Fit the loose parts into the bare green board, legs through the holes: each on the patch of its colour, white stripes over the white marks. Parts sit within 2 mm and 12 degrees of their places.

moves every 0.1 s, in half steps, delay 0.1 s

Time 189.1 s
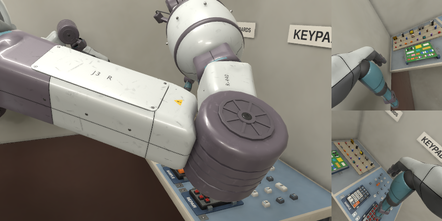C519 R529548461500600500573499569119t521486652i530630654m506630655e522542338 L427574561500600499427499432119t521513652i530370654m506370654e319589527

hold
Ri499500500m500498500
Ri497500500m500476498
Ri494500500m501446482
Ri493500499m502433454
Rm502450448
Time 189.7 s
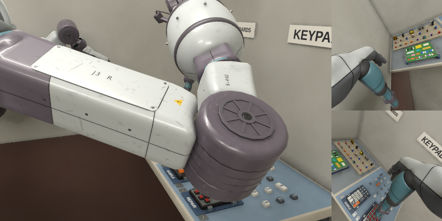C519 R529548461500600500573499569103t521486652i526629653m506590646e522542338 L427574561500600499427499432119t521513652i530370654m506370654e319589527

Rm502478462
Rm501494484
Rm501498492
Ri499499500m500499494
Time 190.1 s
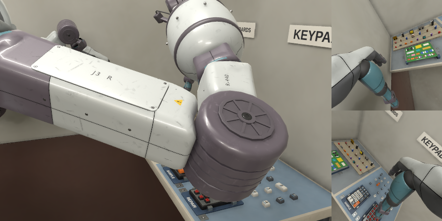C519 R529548461500600500573499569083t521486652i522625654m508555598e522542338 L427574561500600499427499432119t521513652i530370654m506370654e319589527

Rt500503501i499496500 L491514491
Rt500507501i499493500 L476538478
Rt500510501i500493499 L459562465
Rt500511501i500493499 L447578454499500502500
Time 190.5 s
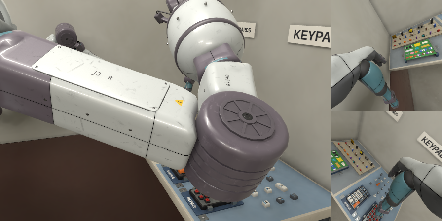C519 R529548461500600500573500569074t522491653i521618656m508554593e522542338 L424579558500600499427499432119t521513652i530370654m506370654e316591524

Rt500510500i500493499 L439590448
Rt500511500i500492500 L435600443
Rt500511500i500490500 L431604442
Rt500511500i500489500 L432604441
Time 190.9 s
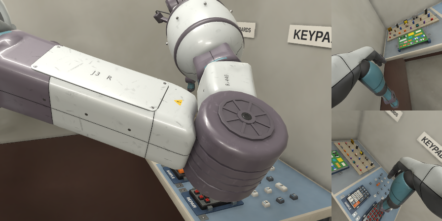C519 R529548461500600501573499569056t522505653i521608655m508554593e522542338 L412597548499600499427499432119t521513652i530370654m506370654e298597510

Rt500511500i500489500 L434602445
Rt500510500i501489500 L439596448502502501500
Rt500510500i501489500 L444590454
Rt500509500i501489500 L451580459503502500500
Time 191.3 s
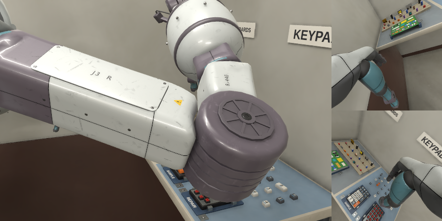C519 R529548461500600501573499569037t522517653i522594655m508554593e522542338 L399617537499600499426499432119t521514652i530370654m506370654e278599490

Rt500510500i501489500 L457568467
Rt500510500i500495500 L464556474503500500500
Rt500510500i501495500 L473544483504500498500
Rt500502499i500496499 L481536486504502498500
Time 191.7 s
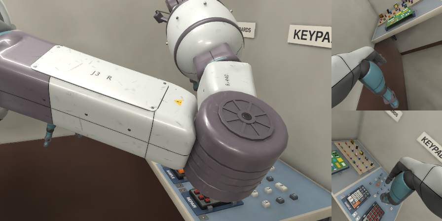C519 R529548461500600501573499569020t521529654i523584655m508554593e522542338 L390630531500600501426501433119t521514652i530370654m506370654e266598475

Rt501512497i502483496m500500497 L486526492504502498500
Rt500501500i500499500m500501500 L492518497
Rt500502501 L496512499501500498500
Rt499500500i500503501m500500501 L499508502501500498500
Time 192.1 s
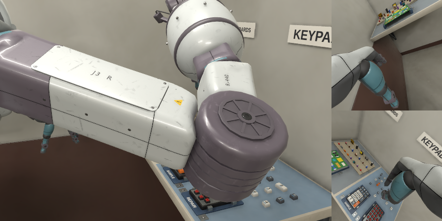C519 R529548461500600500573499569009t522536652i524575653m508554592e522542338 L388635529501600503426503433119t521514652i530370654m506370654e262597469

Rt501514496i502487496m500500497
Rt500501500i500501500m500499500 L499502502501500498500
Rm500500501
Ri498510503
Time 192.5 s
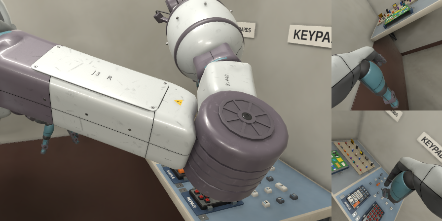C519 R529548461500600500573499569003t522541652i524573653m508554592e522542338 L388636530502600504426504433119t521514652i530370654m506370654e261597468

hold
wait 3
R497502500
R493504503502500504500
R487510508504500508500
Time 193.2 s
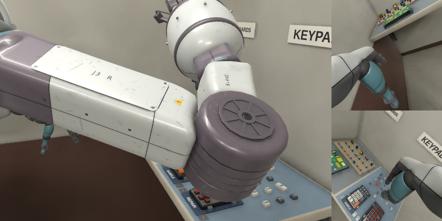C519 R529548461500600500573499569011t522536653i523581655m508554593e522542338 L388636530503600504426505433119t521514652i530370654m506370654e261596467

R479514512505500514500e498504499
R472518514507500517500e498504496
R464522516508500523500e497506493
R456526520510500527500e495512494
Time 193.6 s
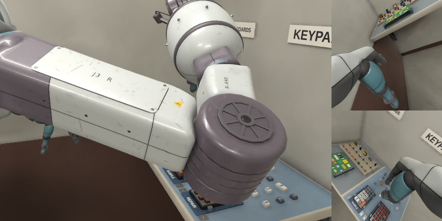C519 R525551463492600504573503569011t522536653i523581655m508554593e522543338 L388636530503600504426505433119t521514652i530370654m506370654e261596467

R448526521511502533500e495512494
R441526524512504538500e494514491
R434528523513506544500e493516490
R428524524514508549500e491518489
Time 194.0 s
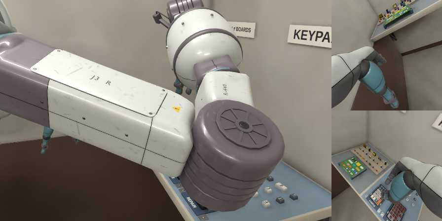C519 R513556468471595511572514568011t522536653i523581655m508554593e521545337 L388636530503600504426505433119t521514652i530370654m506370654e261596467

R424518524514510555500e489518487
R419512523513512561500e489520487
R419506523511516567500e488522486
R419498523509518573500e488522486
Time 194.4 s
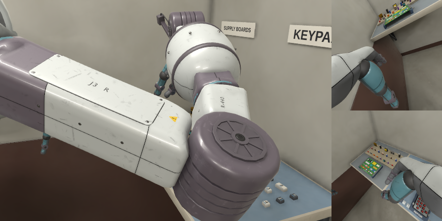C519 R497559473440577521567534566011t522536653i523581655m508554593e519549335 L388636530502600504426504433119t521514652i530370654m506370654e261596467

R422492522505520578500e486524485
R428484522502522583500e486524485
R438476521498526588500e485524484
R450474521493528591500e482526480
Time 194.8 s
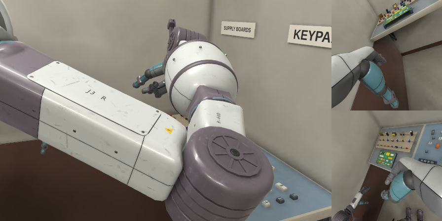C519 R480556478414538534550563560011t522536653i523581655m508554593e517553333 L388636530503600504426505433119t521514652i530370654m506370654e261596467

R466470520489530596500e482526480
R482468521486532601500e481524479
R498476523481532605500e481526479
R511478525477532607500e481524481
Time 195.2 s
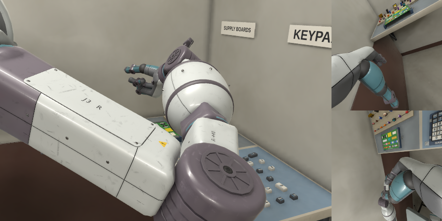C519 R472548483416483551511587547011t522536653i523581655m508554593e514558329 L388636530502600504426504433119t521514652i530370654m506370654e261596467

R523492529471532608500e483524485
R530500534470530606500e489518492
R533500539469528604500e498506503
R537498544468526598500e508492513
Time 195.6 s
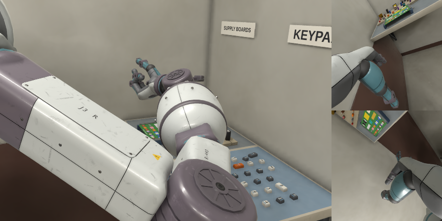C519 R477543490458446573455582535011t522536653i523581655m508554593e511562326 L388636530503600504426505433119t521514652i530370654m506370654e261596467

R540496547467524593500e516480519
R543500543468524588500e520472520
R543510539465524586500e523468519
R544524532463524585500e521464518
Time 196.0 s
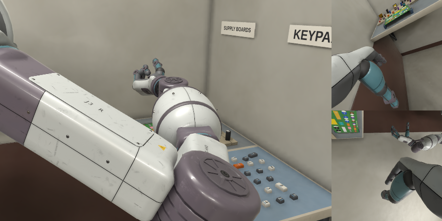C519 R488543500508453588417545532011t522536653i523581655m508554593e513559330 L388636530502600504426505433119t521514652i530370654m506370654e261596467

R541536525463524582500
R537544517461524578500
R533552509460524575500
R530548502460526572500
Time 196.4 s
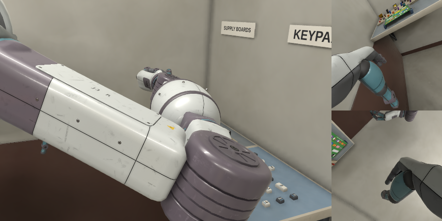C519 R497551505540491591409503540011t522536653i523581655m508554593e517552333 L388636530502600504426505433119t521514652i530370654m506370654e261596467

R525550493459526569500e520456510
R519550487460526565500e517458507
R511554478461526561500e515458506
R507546473463526557500e514454505
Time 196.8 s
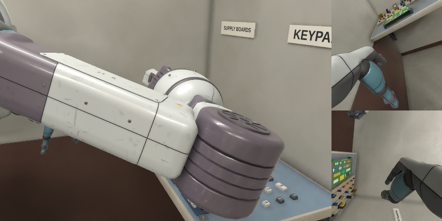C519 R503564504549537579424475559011t522536653i523581655m508554593e521544335 L388636530502600504426504433119t521514652i530370654m506370654e261597467

R502550467463526555500e512456504
R498546462462526552500e512460504
R493542458462526546500e510462503
R488542455464524543500e509464501
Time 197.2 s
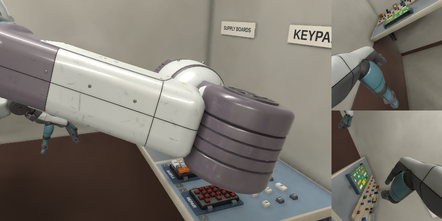C519 R504575497540572556448467579011t522536653i523581655m508554593e523536335 L388636530503600504426505433119t521514652i530370654m506370654e261596467

R487532456466524540500e508464503
R486532455467522535500e506470502
R485524457469522532500e506472502
R483520458472520529500e504474501
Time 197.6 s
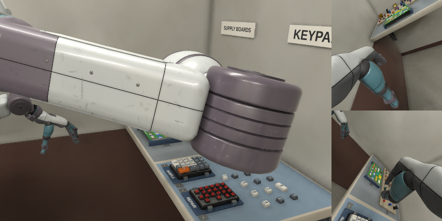C519 R500584486524592531470476593011t522536653i523581655m508554593e525530336 L388636530502600504426504433119t521514652i530370654m506370654e261596467

R484518461474518526500e504478501
R484512464476514522500e503480500
R486510468480512518500e503482500
R488508472484512515500e503484500
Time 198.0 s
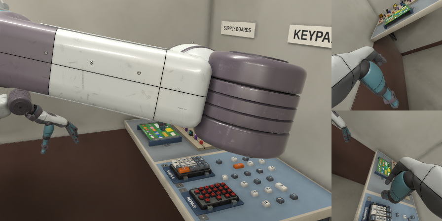C519 R496588477510599512486489598011t522536653i523581655m508554593e525525335 L388636530503600504426505433119t521514652i530370654m506370654e261596467

R491506479486510512500
R493504483489508509500
R495500489494504505500
R497502493495502504500
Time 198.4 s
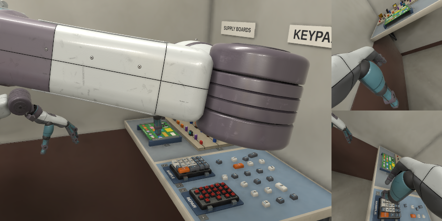C519 R494589472502600502493498600011t522536653i523581655m508554593e526523335 L388636530503600504426505433119t521514652i530370654m506370654e261597467

hold
hold
hold
B502499501
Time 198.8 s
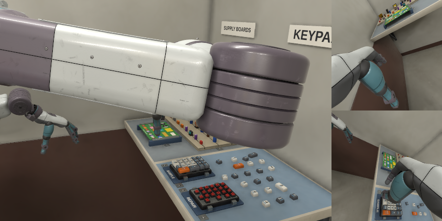C519 R494589471500600500494500600011t522536653i523581655m508554593e526523335 L388636530503600504426505433119t521514652i530370654m506370654e261597467

B509496505
B520490511
B532484518
R509506504 B544479525
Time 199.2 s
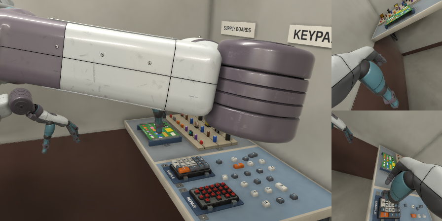C519 R496588475501600500492500600011t522536653i523581655m508554593e530523338 L389635531503600504427505432119t521514652i530370654m506370654e264597467

B553475530
B559472533
B562471534
B562471535
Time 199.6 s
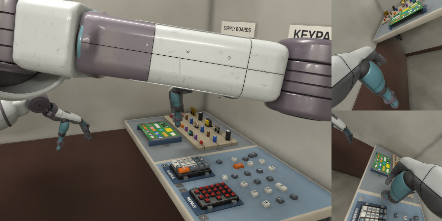C519 R513589493500600500484500599011t522536653i523581655m508554593e555523358 L401636540502600504433505426119t521514652i530370654m506370654e279597465

B560472534
B555474531
B547478526
B537482521
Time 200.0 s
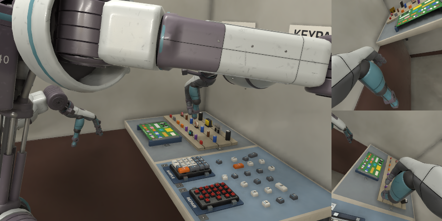C519 R528589515500600499475500597011t522536653i523581655m508554593e583523385 L413636551502600504440504420119t521514652i530370654m506370654e299597465

B525488515
B513494508
hold
hold
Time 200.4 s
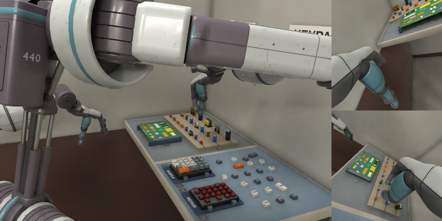C519 R534590524500600499471501596011t522536653i523581655m508554593e595523399 L417636556501600504443504418119t521514652i530370654m506370654e308597466

hold
hold
hold
hold
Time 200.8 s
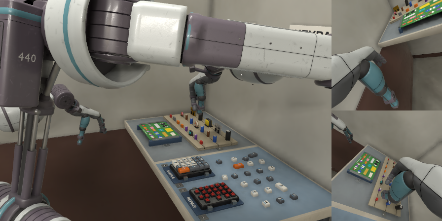C519 R532589523500600500472500596011t522536653i523581655m508554593e595523398 L416636556502600505443505418119t521514652i530370654m506370654e307597466

hold
hold
hold
hold
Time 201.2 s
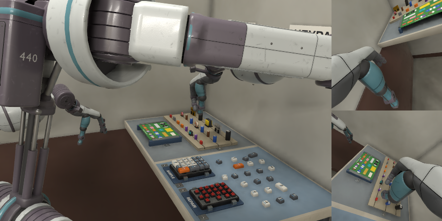C519 R533589523500600500472500596011t522536653i523581655m508554593e595523398 L416636556502600505443505418119t521514652i530370654m506370654e308597466

R508512503
R515528505
R521560506
R523586509
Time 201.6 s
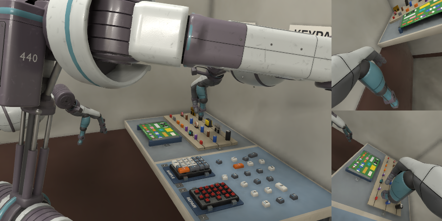C519 R535593524500600499472501596011t522536653i523581655m508554593e595523398 L416636556502600504443505418119t521514652i530370654m506370654e308597466

R522606507500502500500e494538505
R518602506e494536508
R511566504
hold
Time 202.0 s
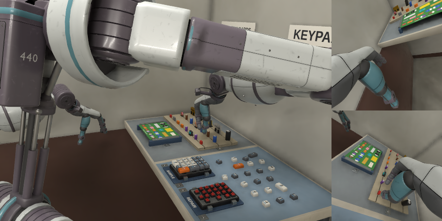C519 R539612525500600499472501596011t522536653i523581655m508554593e594530399 L416636556501600504443505418119t521514652i530370654m506370654e308596466

hold
R499498498
hold
hold
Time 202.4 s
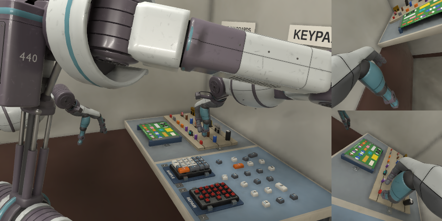C519 R539613525500600500472500596011t522536653i523581655m508554593e594532400 L416636556502600505443505418119t521514652i530370654m506370654e308597466

R500506500
R500514500
R497522500
R497526500
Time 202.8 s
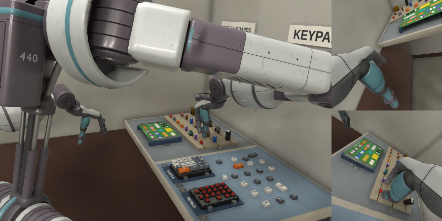C519 R539615525500600500472500596011t522536653i523581655m508554593e594532400 L416636556502600504443505418119t521514652i530370654m506370654e308597466

R500528500
R500528500503500500500
R500524500
R499520498
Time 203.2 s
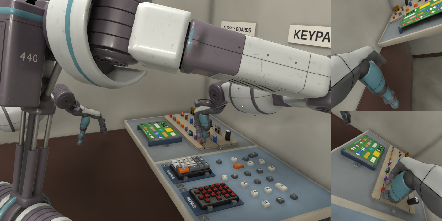C519 R538621525500600500472500596011t522536653i523581655m508554593e593535400 L416636556502600504443505418119t521514652i530370654m506370654e308597466

hold
R498504501
hold
hold
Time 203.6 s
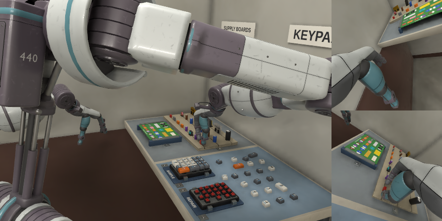C519 R538623525500600501472499596011t522536653i523581655m508554593e593536400 L416636556502600505443505418119t521514652i530370654m506370654e308597466

hold
R502502499
hold
R500504500499500498500
R500506500
R500506500
